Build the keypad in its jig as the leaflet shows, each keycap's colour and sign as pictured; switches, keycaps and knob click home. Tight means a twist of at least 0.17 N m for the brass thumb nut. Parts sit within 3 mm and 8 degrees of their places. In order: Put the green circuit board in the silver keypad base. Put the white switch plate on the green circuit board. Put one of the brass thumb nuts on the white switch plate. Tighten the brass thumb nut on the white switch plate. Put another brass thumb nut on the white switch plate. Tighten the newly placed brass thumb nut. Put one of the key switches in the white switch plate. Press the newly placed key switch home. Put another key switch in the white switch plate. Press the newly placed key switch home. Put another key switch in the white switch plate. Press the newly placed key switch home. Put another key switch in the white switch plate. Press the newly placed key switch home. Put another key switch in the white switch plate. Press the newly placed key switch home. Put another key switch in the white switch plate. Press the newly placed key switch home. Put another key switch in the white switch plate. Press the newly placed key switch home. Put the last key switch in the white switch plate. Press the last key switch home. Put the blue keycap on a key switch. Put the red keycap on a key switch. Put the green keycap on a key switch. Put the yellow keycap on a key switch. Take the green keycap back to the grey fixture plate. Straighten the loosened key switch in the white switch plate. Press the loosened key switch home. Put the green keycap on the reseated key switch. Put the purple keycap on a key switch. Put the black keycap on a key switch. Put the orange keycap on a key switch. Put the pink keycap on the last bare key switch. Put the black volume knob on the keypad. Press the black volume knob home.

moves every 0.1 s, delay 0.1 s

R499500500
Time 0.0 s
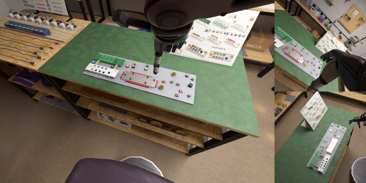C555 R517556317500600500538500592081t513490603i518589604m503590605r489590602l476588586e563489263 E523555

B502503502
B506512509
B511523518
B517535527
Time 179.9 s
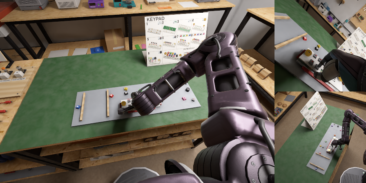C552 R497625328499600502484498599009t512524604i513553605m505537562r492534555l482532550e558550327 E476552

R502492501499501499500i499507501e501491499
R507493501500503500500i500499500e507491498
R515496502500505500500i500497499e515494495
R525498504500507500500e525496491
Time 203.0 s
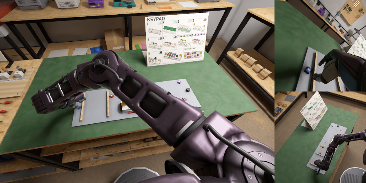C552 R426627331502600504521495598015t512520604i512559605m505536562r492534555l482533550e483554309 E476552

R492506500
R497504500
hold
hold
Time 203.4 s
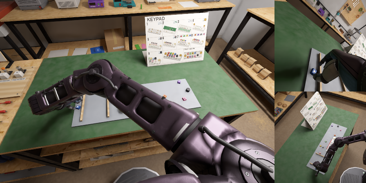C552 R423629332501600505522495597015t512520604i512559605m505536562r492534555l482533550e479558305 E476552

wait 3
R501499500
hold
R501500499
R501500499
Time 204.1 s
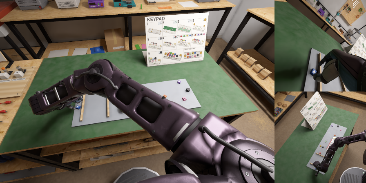C552 R423629332501600505522495598015t512520604i512559605m505536562r492534555l482533550e480558306 E476552

hold
hold
R500506499
R500512499
R500514499
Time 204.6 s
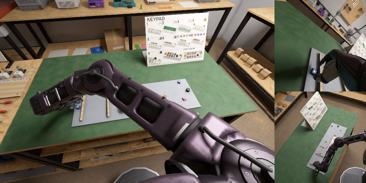C552 R423630332501600505522495598015t512520604i512559605m505536562r492534555l482533550e480558306 E476552

R501511499e500513499
R501506499e500510500
R501503499500501500500
hold
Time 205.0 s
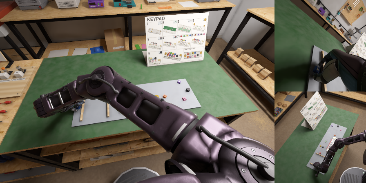C552 R423634332501600505522495597015t512520604i512559605m505536562r492534555l482533550e480563305 E476552

hold
Rt500505500i500495500
hold
Ri500494500
Rt500506500i500494500
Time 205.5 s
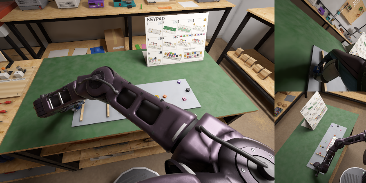C552 R423634332501600505522495597013t512521605i513556606m505536562r492534555l482533550e480563305 E476552

Ri501494500
Rt501507500i501494500
Rt501508499i501494500
Rt500506498i500497499
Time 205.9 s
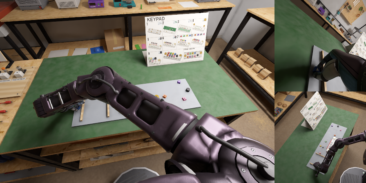C552 R423634332501600505522495597008t512523605i513550606m505536562r492534555l482533550e480563305 E476552

Rt501510497i501493497m500500499r500500499l500500499
Rt501511497i501492497m500500497r500500497l500500498
R501499500i501492497
R503491500500498500500m500500497l501500498
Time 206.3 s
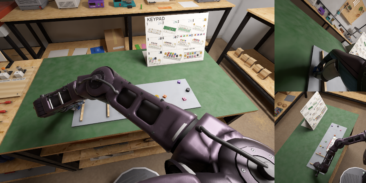C552 R423634332501600505522495597006t512524605i513549605m505537561r492534554l482533549e480563305 E476552

R506483500500496500500m500500497r500500498l501501498
R514479501500491500500
R522482502500486500500
R533486503500478500500m500500497r500500498l500500498e545480535
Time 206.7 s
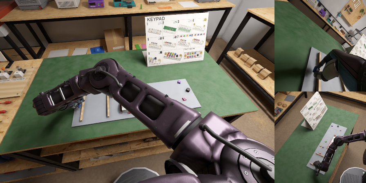C552 R426629332501600505517495598005t512525605i513549605m505537558r492534551l483533546e484558309 E476552

R543489505500472499500
R554492505500465499500
R562494506500460500500
R568495506499456500500m500501499r500501499l500501499
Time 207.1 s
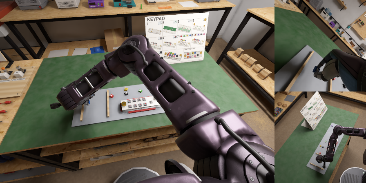C552 R441624334499600506481494598005t512525605i513549605m505537555r492534550l482533545e504549323 E476552

R572497505499453499500e609492512
R576498505499450499500e616502497
R572499505499452499500e603500485
R552499505500465501500e568496483
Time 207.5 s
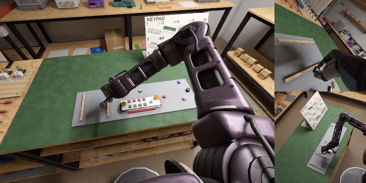C552 R468623337497600504427495568006t512525605i513549605m505538554r492535549l482534544e545545329 E476552

R528499503500480501500e533493489
R515501502500489500500e514493494
R512500501500491499500e507491496
R514500501499491499500e506489496
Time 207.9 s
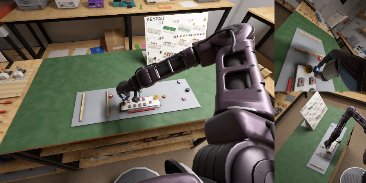C552 R483623338495600502408494538006t512525605i513549605m505538554r492535549l482534544e563544324 E476552

R514500501499490500500
R514500501500490500500
R514500501500491499500e501486497
R514500501500491499500e507495496
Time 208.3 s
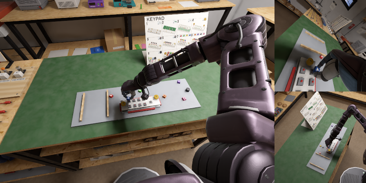C552 R489623339495600501404494526006t512525605i513549605m505538554r492535549l482534544e564538323 E476552

R515500501500490500500e516506494
R515500501500489500500e523517492
R516500500500488500500e531528488
R517500500500487500500e531531486
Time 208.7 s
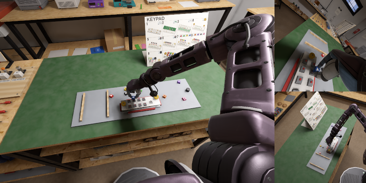C552 R495623340495600501401495514006t512525605i513549605m505538554r492535549l482534544e569539321 E476552

R518500500500487500500e525525487
R520500501500487500500
R522500501500485500500
R519502501500487500500
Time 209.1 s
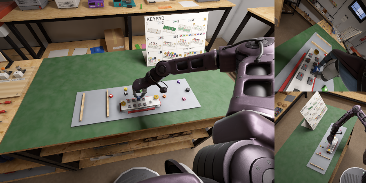C552 R502623340495600500400495497006t512525605i513549605m505538554r492535549l482534544e579549316 E476552

R512502501500491500500
R505501500500495500500
hold
hold
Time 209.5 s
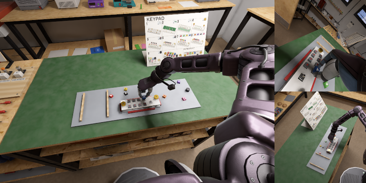C552 R508624341494600499402494483006t512525605i513549605m505538554r492535549l482534544e581552314 E476552

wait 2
R499500499
hold
R498500499
hold
R499500499
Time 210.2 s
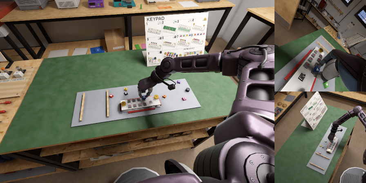C552 R508624341495600499402494482006t512525605i513549605m505538554r492535549l482534544e581552314 E476552

hold
hold
R499500499500501500500
R498501499
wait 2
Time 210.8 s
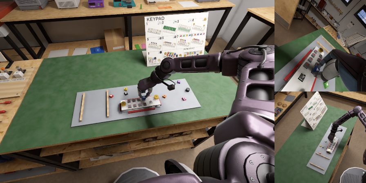C552 R508624341494600499402494483006t512525605i513549605m505538554r492535549l482534544e581553314 E476552

R499500499
R499501499
R499502499
R499503499
hold
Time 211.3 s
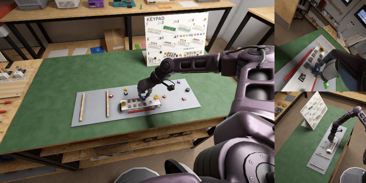C552 R507625341494600499402494483006t512525605i513549605m505538554r492535549l482534544e581553314 E476552

hold
R499501500
R499502500500499500500t501515496i502486495
R499504500t502521492i504480491r500501499
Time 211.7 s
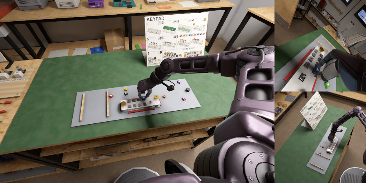C552 R507626341494600499402494483006t512525605i513549605m505538554r492535549l482534544e580553315 E476552

R499507500t502522492
R499509501m500500499l500501499
R499510501
hold
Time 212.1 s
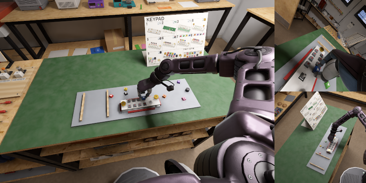C552 R507627342494600499402494483005t512525605i513548605m505538554r492536548l482535543e580554316 E476552

hold
R500503499
R500499499
R500497499
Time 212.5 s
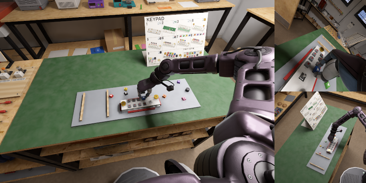C552 R507626342494600499402494483005t512525605i513548605m505538553r492536548l482535543e580554316 E476552

R500496499
R500496498
hold
hold
